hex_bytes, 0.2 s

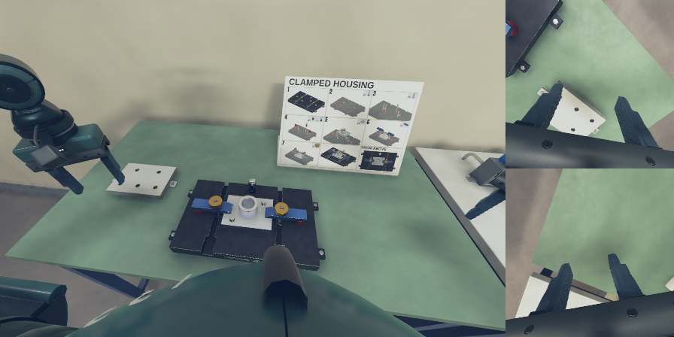R 427 307 160, -1 100 0, -53 -1 85, 48. L -331 310 261, 1 100 -1, -93 0 -38, 70. Base. Head 7 46. Camera 492, 0 72 70, 100 0 0

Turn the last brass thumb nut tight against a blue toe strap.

80080080080080080090C79B9198148047EF6775DA800800800800800
